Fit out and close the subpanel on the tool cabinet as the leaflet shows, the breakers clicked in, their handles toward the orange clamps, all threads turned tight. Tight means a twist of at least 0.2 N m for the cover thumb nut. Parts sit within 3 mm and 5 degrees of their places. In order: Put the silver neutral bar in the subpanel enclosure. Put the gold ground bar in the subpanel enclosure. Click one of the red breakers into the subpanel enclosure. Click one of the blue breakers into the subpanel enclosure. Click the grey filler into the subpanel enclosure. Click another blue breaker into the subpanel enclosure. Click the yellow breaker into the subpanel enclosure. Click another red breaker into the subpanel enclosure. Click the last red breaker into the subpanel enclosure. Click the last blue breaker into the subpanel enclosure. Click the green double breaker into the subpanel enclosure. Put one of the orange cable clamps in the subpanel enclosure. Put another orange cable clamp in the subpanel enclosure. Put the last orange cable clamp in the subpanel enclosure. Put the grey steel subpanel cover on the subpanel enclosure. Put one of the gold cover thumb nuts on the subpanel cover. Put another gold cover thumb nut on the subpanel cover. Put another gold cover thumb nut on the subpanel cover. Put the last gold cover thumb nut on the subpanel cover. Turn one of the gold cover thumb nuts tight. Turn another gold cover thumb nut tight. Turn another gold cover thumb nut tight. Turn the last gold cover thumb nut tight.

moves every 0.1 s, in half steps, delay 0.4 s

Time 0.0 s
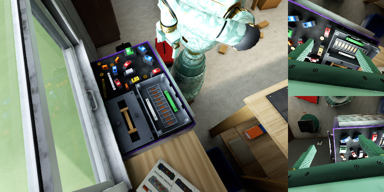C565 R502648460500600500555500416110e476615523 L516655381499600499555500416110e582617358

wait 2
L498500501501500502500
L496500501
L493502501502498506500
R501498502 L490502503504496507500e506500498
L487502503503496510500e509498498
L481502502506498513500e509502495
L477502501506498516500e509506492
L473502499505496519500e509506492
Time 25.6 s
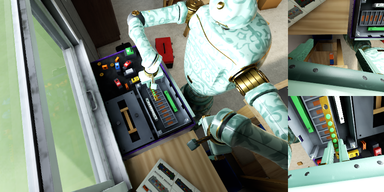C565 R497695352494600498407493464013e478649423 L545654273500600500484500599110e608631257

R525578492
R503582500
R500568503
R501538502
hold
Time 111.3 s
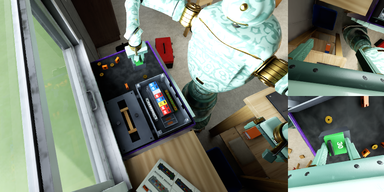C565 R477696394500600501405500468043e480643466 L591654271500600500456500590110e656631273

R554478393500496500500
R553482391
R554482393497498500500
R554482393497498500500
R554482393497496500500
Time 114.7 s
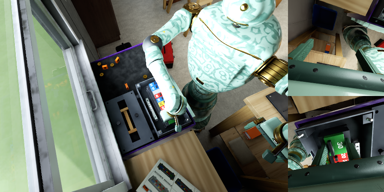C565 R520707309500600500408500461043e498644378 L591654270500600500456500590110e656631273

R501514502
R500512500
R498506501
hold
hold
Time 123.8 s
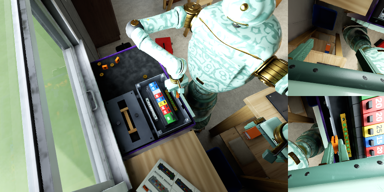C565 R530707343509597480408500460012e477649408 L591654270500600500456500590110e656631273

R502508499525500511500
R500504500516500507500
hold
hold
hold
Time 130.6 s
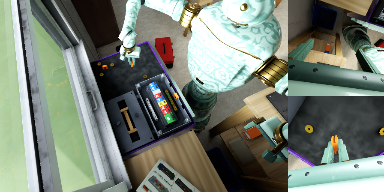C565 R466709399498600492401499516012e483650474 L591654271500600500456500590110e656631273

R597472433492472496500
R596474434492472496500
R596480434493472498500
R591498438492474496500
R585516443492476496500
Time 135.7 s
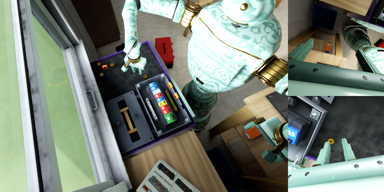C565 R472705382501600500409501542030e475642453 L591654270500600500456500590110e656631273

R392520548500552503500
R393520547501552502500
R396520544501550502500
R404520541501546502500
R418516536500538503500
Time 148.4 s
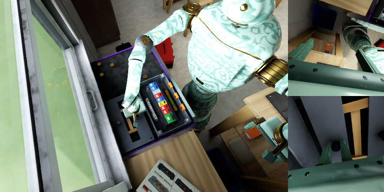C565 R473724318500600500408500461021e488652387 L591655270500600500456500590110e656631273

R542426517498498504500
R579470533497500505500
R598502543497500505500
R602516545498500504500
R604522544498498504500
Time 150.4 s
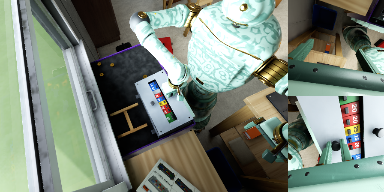C565 R521700339492600497409491461021e485631399 L591654270500600500456500590110e656631273

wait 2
R501504502493502511500
R500512503488504517500
R503510503493502514500
R501504502
R500508500
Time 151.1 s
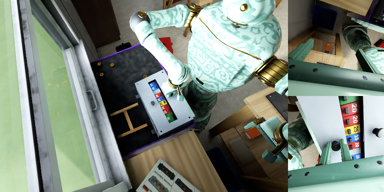C565 R521700339492600497409491461021e485631399 L591654270500600500456500590110e656631273

R500514500
R501510502
hold
hold
R501496502
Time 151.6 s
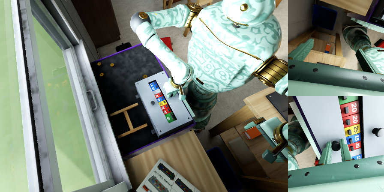C565 R521703339484598493409482463021e486631398 L591654270500600500456500590110e656631273

R501498502
R501504502
R501508502503500503500
R500510500
R500510500503500500500
R501504502507498484500
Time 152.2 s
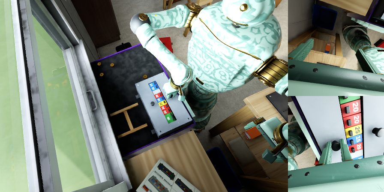C565 R521705339484598492409482463021e486632398 L591654270500600500456500590110e656631273

R504498502510496468500
R501498502508496472500
R501500502
R501500502500500497500
hold
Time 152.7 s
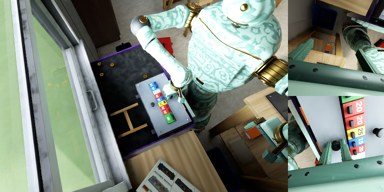C565 R521708339487599496408487462021e485634397 L591654270500600500456500590110e656631273

R501502502500500497515
hold
hold
hold
R501494502
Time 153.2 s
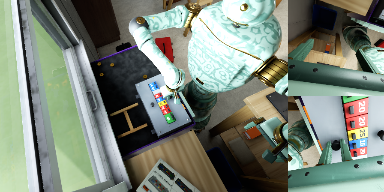C565 R521708339499600499408499460021e483637399 L591655270500600500456500590110e656631273

R500462503
R495432509500500500507
R471444537
R445472569
R429496587
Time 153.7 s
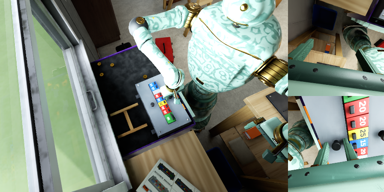C565 R521707340501600500408501460036e483637399 L591655270500600500456500590110e656631273

R426508592
R427514591
R429516590501500502500
R429528590
R434542586
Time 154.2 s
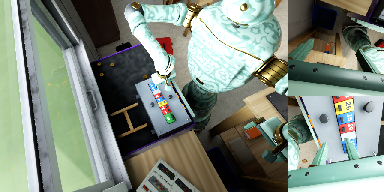C565 R509698354501600499408500460043e478632416 L591654271500600500456500590110e656631273

R445562571
R455574555
R465572542503500503500
R476560533
R487534519
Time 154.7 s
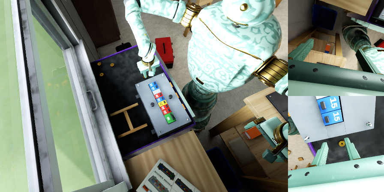C565 R491706377501600499408500460043e475637445 L591654271500600500456500590110e656631273

R496510508
R498500501
hold
R500502500
R503510500
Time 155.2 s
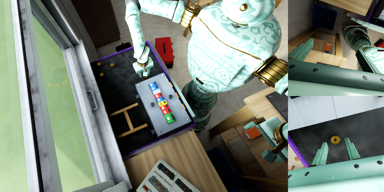C565 R484720385500600500408500460043e475645454 L591654271500600500456500590110e656631273

R504520499
R504528499
R503532500
R501528502
R500518500
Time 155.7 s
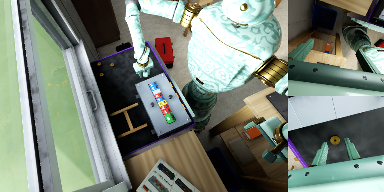C565 R484721385500600500408500460043e475646454 L591654270500600500456500590110e656631273

R500508500
hold
R500502500500502500460
R500502500500502500460
R500502500500500500460
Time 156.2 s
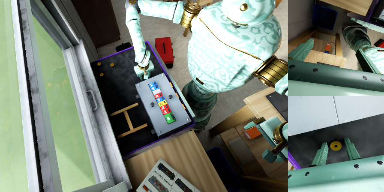C565 R485728385500600500408500460043e474649452 L591654271500600500456500590110e656631273

hold
hold
hold
R514468499
R531432493
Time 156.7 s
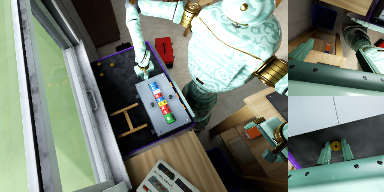C565 R485728385500600500408500461026e474649452 L591654270500600500456500590110e656631273

R549408488
R564402486
R571410485e505446472
R575426484e503452466
R573458484
R567488486
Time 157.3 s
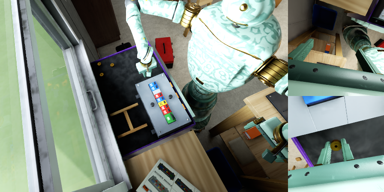C565 R489719384500600500408500461026e475644452 L591654270500600500456500590110e656631273

R542500491
R516500497
hold
hold
R507506486
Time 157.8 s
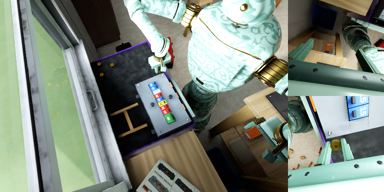C565 R507701380499600500408499461026e475635442 L591654270500600500456500590110e656631273

R512510474
R509510480
R502508496
R501508507
R500508510
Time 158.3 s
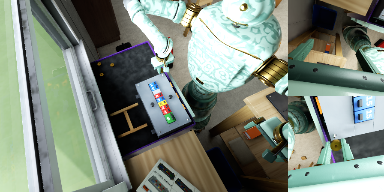C565 R511702378500600500408500461026e475635439 L591654271500600500456500590110e656631273

R500508503
R500508500
hold
hold
hold
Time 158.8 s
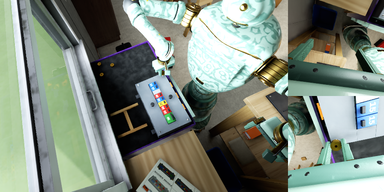C565 R512705376500600500408500460026e475636436 L591654271500600500456500590110e656631273

R500506500
R500514500500500500510
hold
R501504502
R501500502
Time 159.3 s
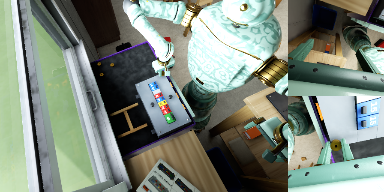C565 R512706376500600500408500461026e474637436 L591654270500600500456500590110e656631273

R500492503
R497460503
R488434505500500500507
R456452519
R419486533
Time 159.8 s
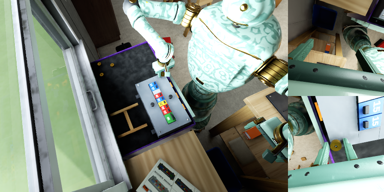C565 R513708377500600500408500461036e474638436 L591654270500600500456500590110e656631273

R396514544500500500500
R392526545
R394530544
R394530544
R395532545e512518542
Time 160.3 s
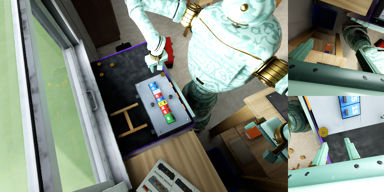C565 R503698380500600500408500460043e476635446 L591655270500600500456500590110e656631273

R393534547e511512535
R392532545
R394530544
R394530544
R394532544
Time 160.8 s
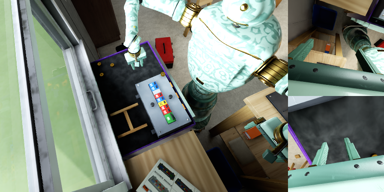C565 R472707393501600500408501460043e479641463 L591654270500600500456500590110e656631273

R398530543
R405528539
R417524535
R435520528
R462512516
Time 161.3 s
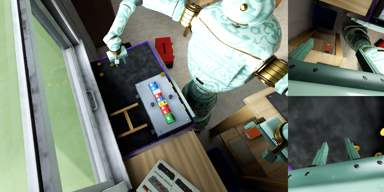C565 R444715404501600500408501460043e479645466 L591654270500600500456500590110e656631273

hold
hold
hold
hold
hold
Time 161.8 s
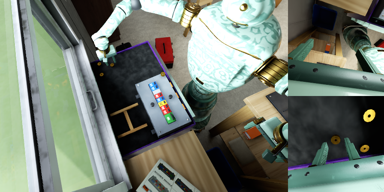C565 R427720411501600500408501460043e477648461 L591654270500600500456500590110e656631273

R500500500
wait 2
R503512500
R504524502
R504532502
R501532502
R500526500
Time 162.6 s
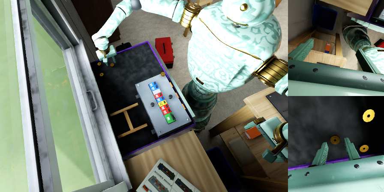C565 R427720410500600500408500460043e477648460 L591654270500600500456500590110e656631273

R500518500
hold
hold
hold
R500504500498500501460
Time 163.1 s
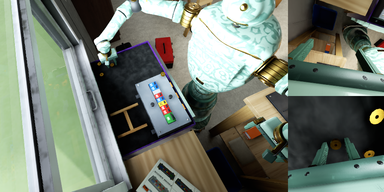C565 R428728411500600500408500460043e476651460 L591654270500600500456500590110e656631273

R500504500498500501460
R500500500500500500500
R500500500500500500503
hold
hold
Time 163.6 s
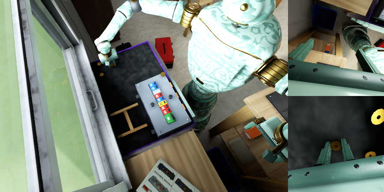C565 R428728411500600500408500460026e476651460 L591654271500600500456500590110e656631273

hold
R500500500500500500471
hold
hold
hold
hold
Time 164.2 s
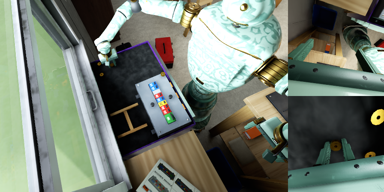C565 R428728411500600500408500460029e476651460 L591654270500600500456500590110e656631273

hold
R511470488
R525444474
R547442453
R567454434
R575460425
R575460425499500498500
R577460423
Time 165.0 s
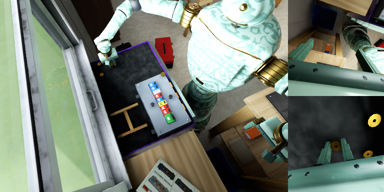C565 R429724409500600500408500460026e477649460 L591654271500600500456500590110e656631273

R577460423
R576462422
R574462423
R572464427e497472443
R567468434
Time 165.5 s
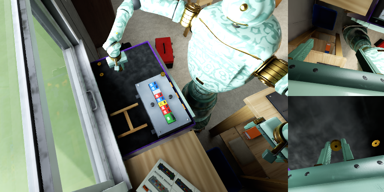C565 R447712391499600500408500460026e476643455 L591654270500600500456500590110e656631273

R558482442
R546498455
R525502474
R509500492
hold
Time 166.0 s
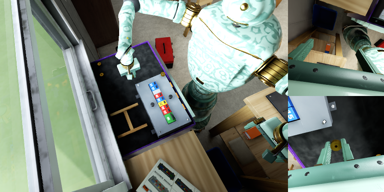C565 R468702369500600500408500460026e475637441 L591654270500600500456500590110e656631273

hold
hold
hold
R505504488
R511510475
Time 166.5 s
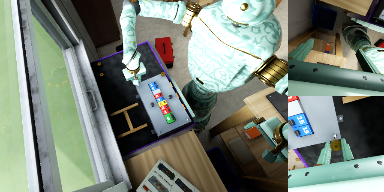C565 R474702363500600500408500461026e474637435 L591654270500600500456500590110e656631273

R508512481
R502508496
R499508506
R499508508
R501506504
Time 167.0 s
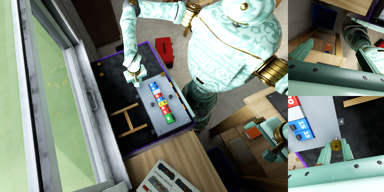C565 R476703360500600500408500460026e474637432 L591654270500600500456500590110e656631273

R502506499
hold
hold
hold
hold
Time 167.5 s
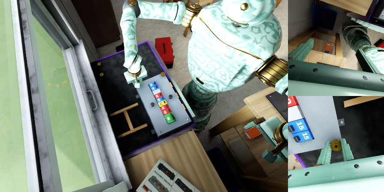C565 R476705361500600500408500460026e474638432 L591654270500600500456500590110e656631273

hold
R501498502
hold
hold
R500506500
R500512500500500500510
R501510502
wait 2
R500494500
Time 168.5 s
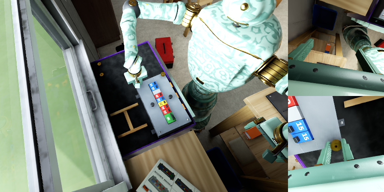C565 R476706360500600500408500460026e474639432 L591654270500600500456500590110e656631273

R498464501
R491436508499504498507
R463448531493516498500
R435482554489530496500
R417512566485536494500
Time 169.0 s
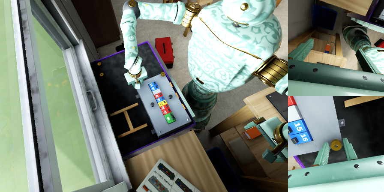C565 R476707361500600500408500460036e474639432 L591654270500600500456500590110e656631273

R413526567483538496500
R411530565483538498500
R414528566484538500500
R413530567486536501500
R410530567484538503500
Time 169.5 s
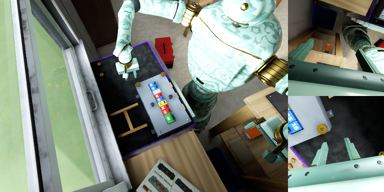C565 R464699370502600492402500478043e475639445 L591654271500600500456500590110e656631273

R410528567484538503500
R411528565485538504500
R411528565485538507500
R410528567485536507500
R414528566485536507500
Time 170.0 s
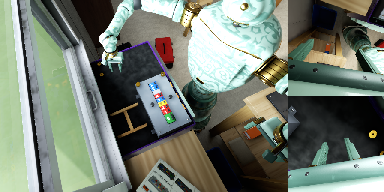C565 R440708387498597477401501513043e477648462 L591654270500600500456500590110e656631273

R419526559486534509500e505508509
R431520549489528509500e501504502
R444514539494522508500e496512495
R469510523495514504500e497510497
R489502506
